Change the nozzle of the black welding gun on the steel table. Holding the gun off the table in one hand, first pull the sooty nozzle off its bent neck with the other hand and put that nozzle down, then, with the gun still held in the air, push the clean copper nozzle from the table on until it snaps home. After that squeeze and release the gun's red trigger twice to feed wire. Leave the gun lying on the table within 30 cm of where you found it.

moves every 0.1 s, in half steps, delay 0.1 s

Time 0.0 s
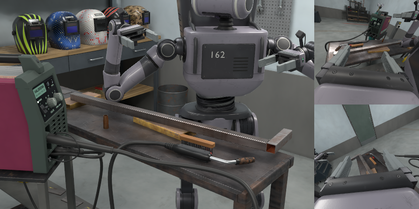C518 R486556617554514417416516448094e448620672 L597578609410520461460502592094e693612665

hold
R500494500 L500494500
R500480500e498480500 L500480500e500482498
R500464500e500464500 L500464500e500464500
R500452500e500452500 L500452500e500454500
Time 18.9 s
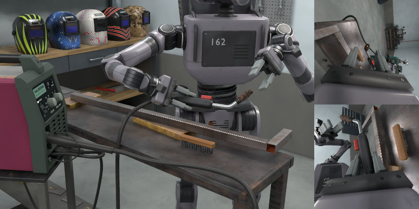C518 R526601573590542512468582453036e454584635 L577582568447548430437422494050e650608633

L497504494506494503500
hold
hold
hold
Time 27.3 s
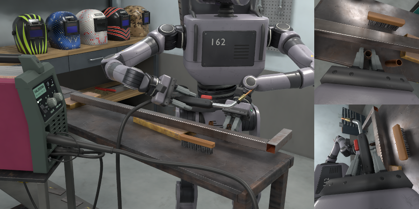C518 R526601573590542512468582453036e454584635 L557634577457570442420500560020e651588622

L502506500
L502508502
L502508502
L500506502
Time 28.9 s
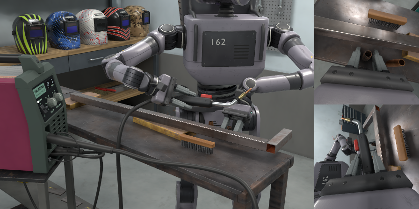C518 R526600573590542513470581450036e454584634 L557636577457570442420500560037e651590623

L502498502
L508478513
L517452526
L516428528
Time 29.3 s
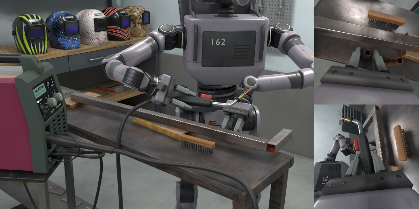C518 R526600573590542513470581450036e454584634 L558633578457570442420500560037e652589623

L509416525
L489422535e496460485
L473444549e476474485
L461484563e463502489
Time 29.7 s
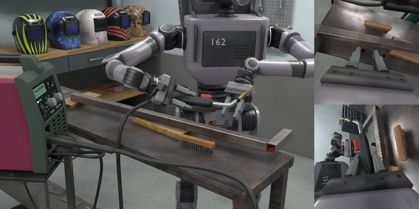C518 R526600573590542513470581450036e454584634 L558617585457569442420500560037e655582621

L457520567e456522494
L464534558e464526497
L477526539
L489514521
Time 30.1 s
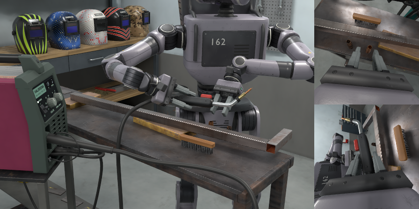C518 R526600573590542513470581450036e454584634 L551620598457570442420500560037e647584619

hold
hold
hold
hold
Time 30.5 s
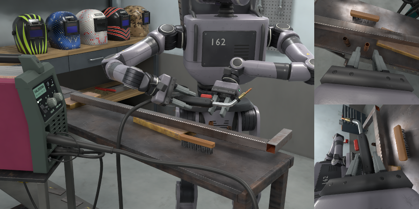C518 R526600573590542513470581450036e454584634 L550621599457570442420500560037e645586620

hold
L500500500
hold
L500500500
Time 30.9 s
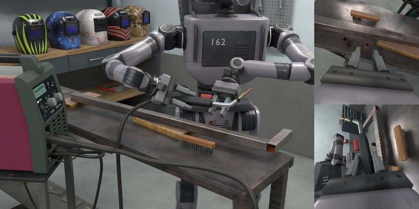C518 R526600573590542513470581450036e454584634 L550621599457570442420500560037e645586620

hold
hold
L491522491
L481544477
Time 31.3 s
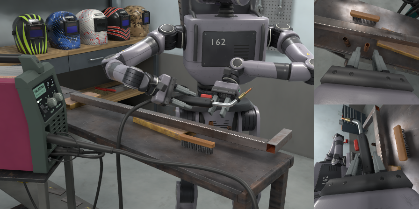C518 R526600573590542513470581450036e454584634 L550622599457569442420500560037e645586620

L474556468
L474552466
L479540473
L485526480
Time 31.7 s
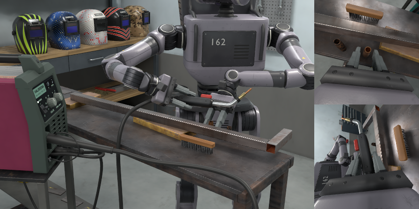C518 R526600573590542513470581450036e454584634 L544633592457570442420500560037e641591621

L491512489
L498504498
hold
L502500502500500500463
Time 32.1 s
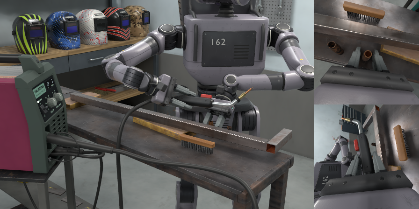C518 R526600573590542513470581450036e454584634 L543636590457570442420500560037e638592621

hold
hold
hold
hold
